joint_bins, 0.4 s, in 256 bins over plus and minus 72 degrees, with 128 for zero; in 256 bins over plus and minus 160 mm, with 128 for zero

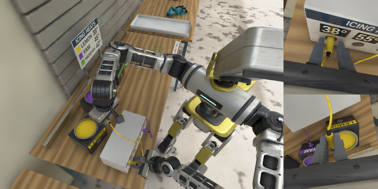R joints 112 42 -93 91 -80 106 -58, 471 -231 1079, 4 -12 -99, 96 29 0, 14. L joints 85 24 -109 104 -133 29 44, 458 -78 869, 35 -66 -66, -88 -47 0, 27. Torso joints 381. Base. Camera 589 122 1662, -42 -48 -77, -75 66 0

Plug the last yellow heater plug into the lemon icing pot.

123 131 123 131 124 119 127 0 138 132 129 135 139 131 126 62 128 128 128 128
